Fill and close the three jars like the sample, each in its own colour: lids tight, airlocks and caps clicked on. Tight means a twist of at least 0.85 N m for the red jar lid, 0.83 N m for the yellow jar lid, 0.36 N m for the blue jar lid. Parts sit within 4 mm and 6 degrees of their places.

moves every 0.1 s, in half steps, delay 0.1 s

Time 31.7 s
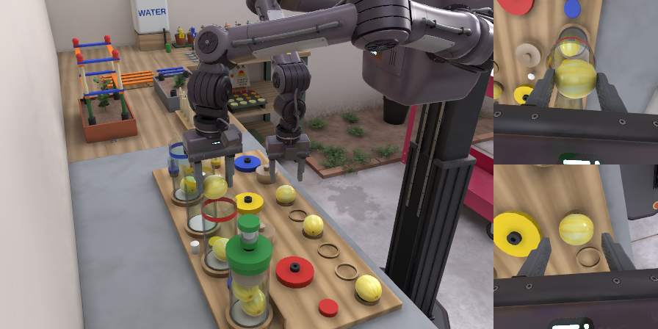C530 R527662508500600500599500512067e514547566 L482626443500600500407500463054e555537435

hold
L504500501
hold
hold
hold
L504506501
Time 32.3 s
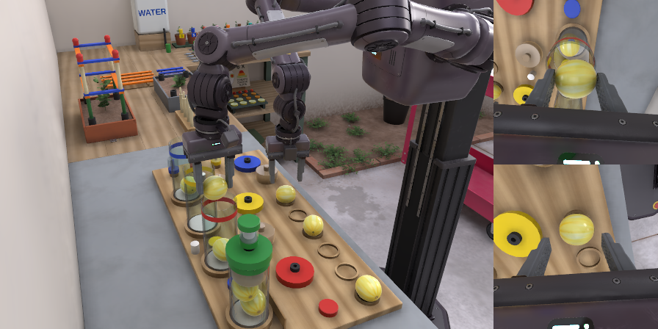C530 R526662508500600500599500512067e514547566 L482626443500600500407500463054e555537435

L507514501
L507522501
L504524501
L504520501
L503514503500500500511
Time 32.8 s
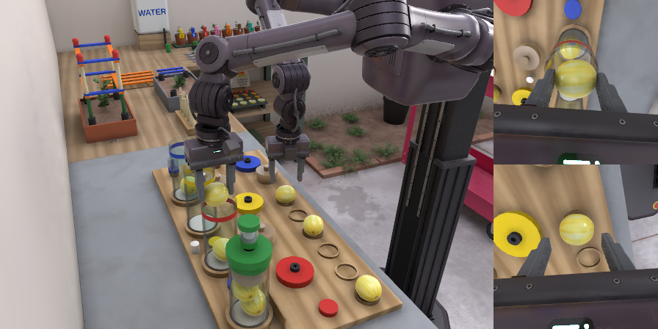C530 R526662508500600500599500512067e514547566 L483631443500600500407500463054e555540434

L503506503
hold
hold
hold
hold
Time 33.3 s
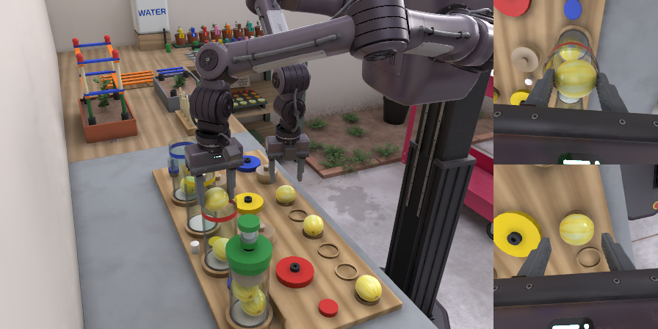C530 R526662508500600500599500512067e514547566 L483633443500600500407500463062e555541434

L503500503
hold
hold
hold
L504498501
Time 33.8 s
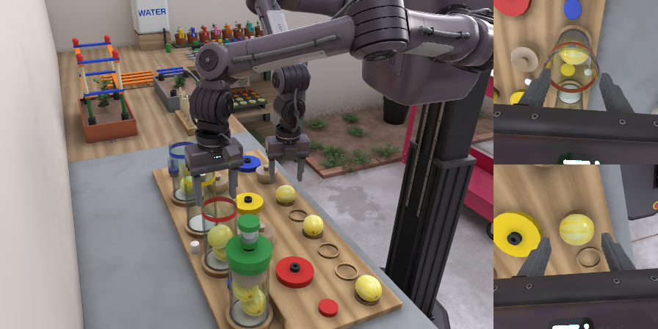C530 R526662508500600500599500512067e514547566 L483633443500600500407500463065e555541434

R501504501 L506494503
R504528501 L511474509
R506550500 L521454518500500500497
R506552500 L544446538
R504540501500500500497 L568454557
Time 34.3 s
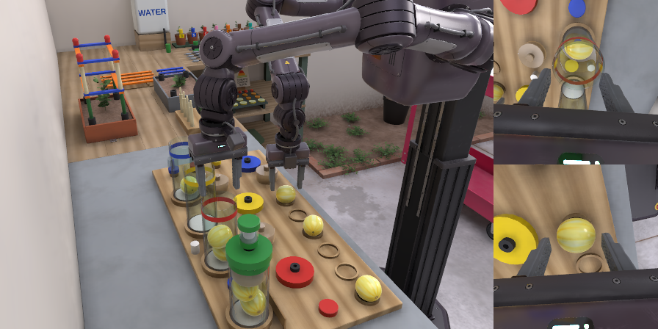C530 R527670508500600500599500512067e514551564 L486627446500600500407500463065e557538432

R503520500e499524499 L577492564e527484473
L573538563500500500497
R500500503 L561578555
L546602544501500499497
R499500501500502500497 L531612528
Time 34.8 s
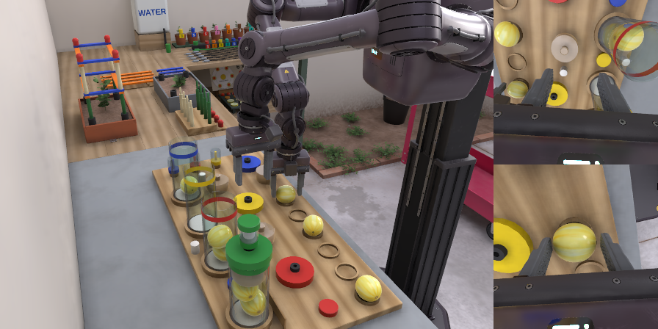C530 R527674508500600500599500512064e514556564 L504635461499600500407499463055e563537424

R501498501 L520610517500500500497
R504498501499500501497 L513586510e480544514
L507554504500500500497
R503498503500500500497 L504524501
L503506503500500500497
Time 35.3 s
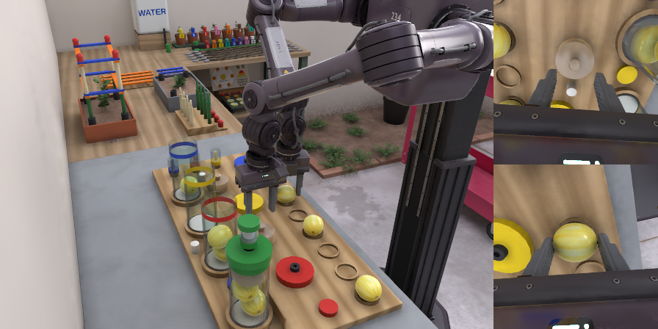C530 R527674508500600499599500511056e514556564 L507658464500600500407500463050e559550426

R500498500500500500497 L501498501
L501498501500500500497
hold
R503498503500500500497 L501498501500500500497
hold
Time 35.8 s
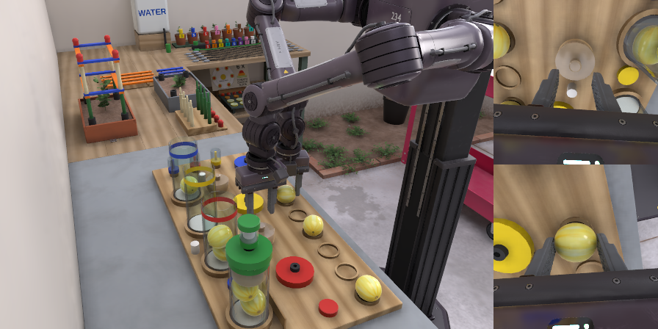C530 R527674508500600500599500511054e514556564 L507658464500600500407500463040e559551426

R503498503 L501498501500500500497
hold
L503498503500500500497
hold
hold
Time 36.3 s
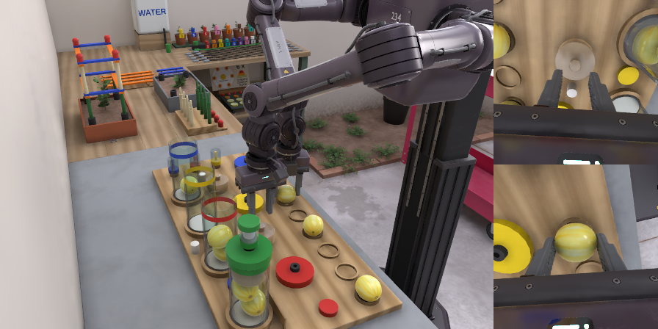C530 R527674508500600500599500511054e514556564 L507658464500600500407500463035e559551426

R499482501
R494466503
R490462504500498500500 L503498500
R486464506 L503498500499500501497
R482464504500498500500 L501498501
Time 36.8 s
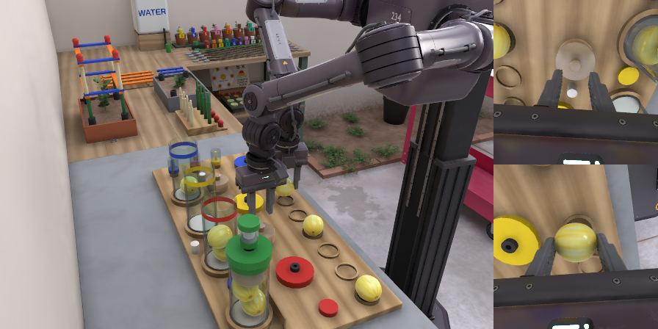C530 R525667508500600500599500512054e513553566 L508658464500600500407500463035e559551426

R475458506500498500500
R463440508500494500500e503456520
R448420512500492500500e506442528
R436408512500490500500e508440534
R429404514500490500500e513444530
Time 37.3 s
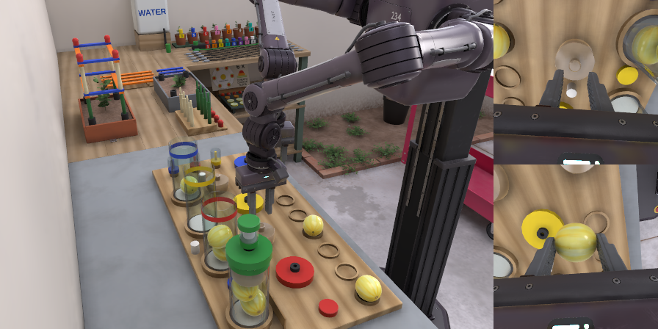C530 R514651510500600500599500517054e514542572 L507658464500600500407500463032e559550426

R421406517500490500500e515446524
R414410515500488500500
R407422517501488501500
R400434518501488501500
R391452515500488500500
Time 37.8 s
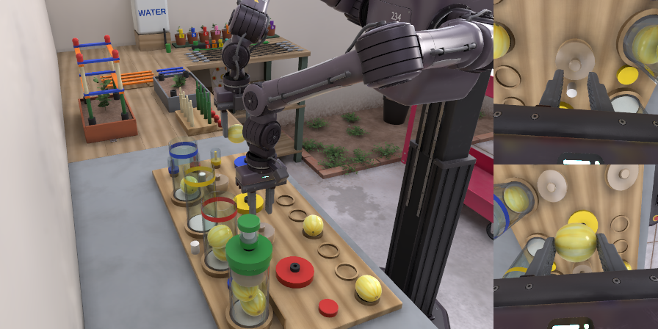C530 R490627515500600500596500528054e518528579 L507658464500600499407500463032e559551426

R385468509500490500500
R390492499501492501500
R397512487500492503500
R421520483499494501500e498568412
R448518484e500572426
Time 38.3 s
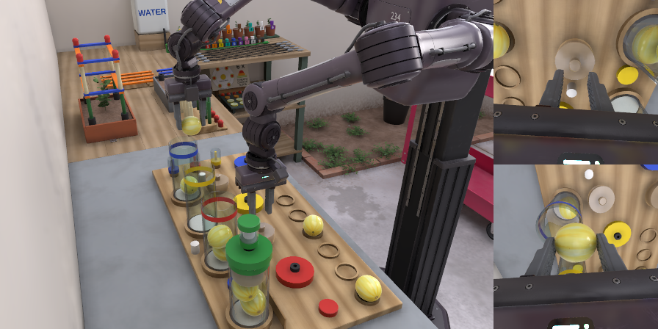C530 R460624515501600500593500536054e518532565 L507658464500600499407500463032e559551426

R477510491
R496502499500500503500
hold
hold
R504500504
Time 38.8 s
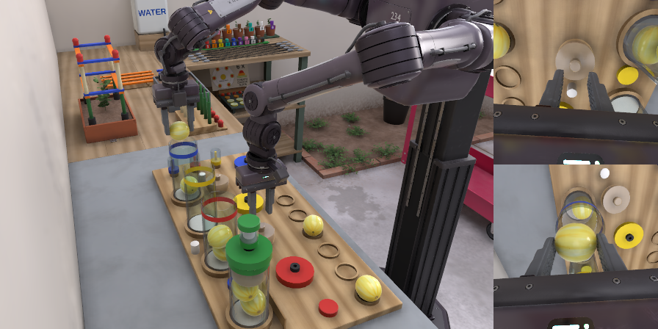C530 R455626512500600500593500537054e518540555 L508658464500600499407500463032e559550426

hold
hold
R507502504
hold
hold
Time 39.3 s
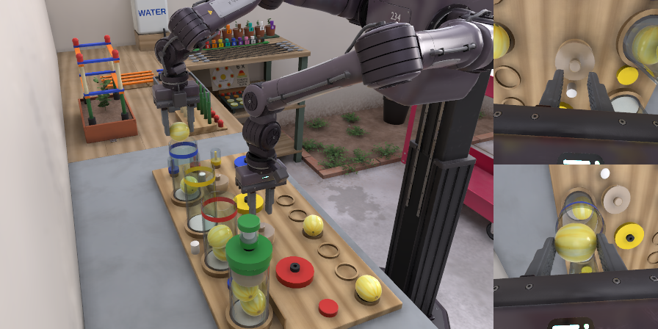C530 R455626512500600500593500537054e518541556 L507658464500600500407500463032e559551426

hold
R504506504
R506516503
R506524503
R504526504
R504522504
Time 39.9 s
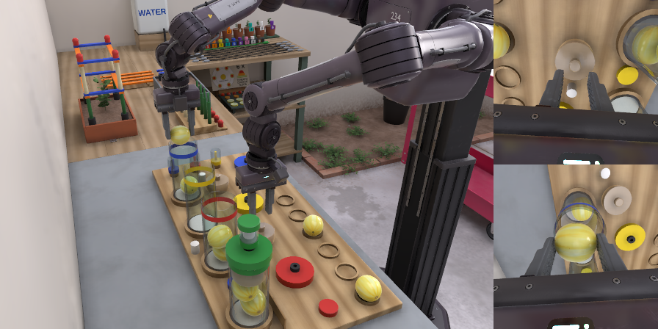C530 R455630512500600500593500537054e517542556 L507658464500600500407500463032e559551426

R506514503500500500511
R506506503
hold
hold
hold
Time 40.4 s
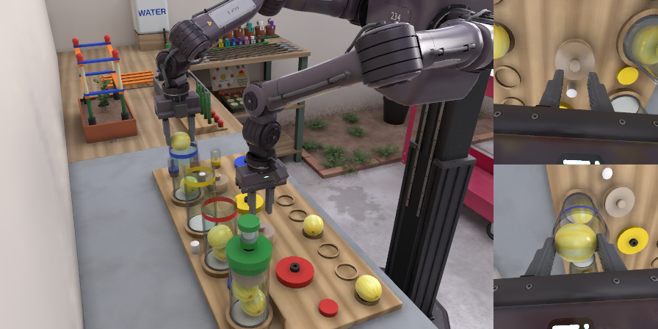C530 R455633512500600500593500537059e517545555 L507658464500600499407500463032e559551426

R504500504
hold
hold
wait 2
R507498504
R507496504
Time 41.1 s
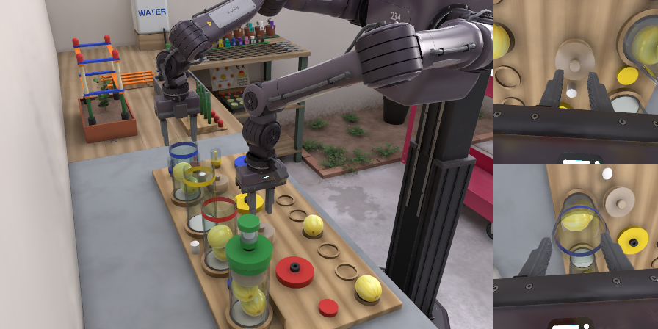C530 R455634512500600500593500537065e517545555 L507658464500600499407500463032e559551426

hold
hold
hold
R514476506497506500500 L503526500
R528456511496514499468 L504552499
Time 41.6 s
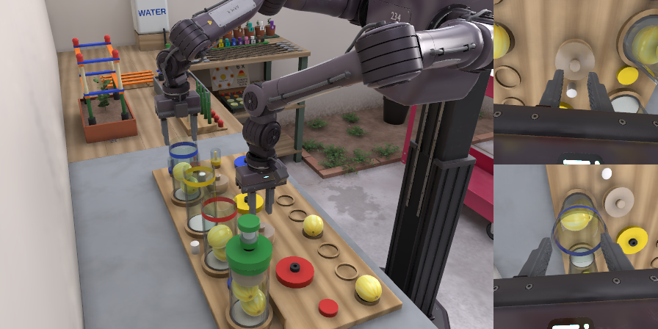C530 R455633513500600500593500536065e517544556 L507659464500600500407500463032e559551426

R549452524490526496500e485472585 L504552501
R572458533486536494500 L503536503500502500477
R576482546483544497500 L501520504
R570522554480548497500
R555564553482542498500
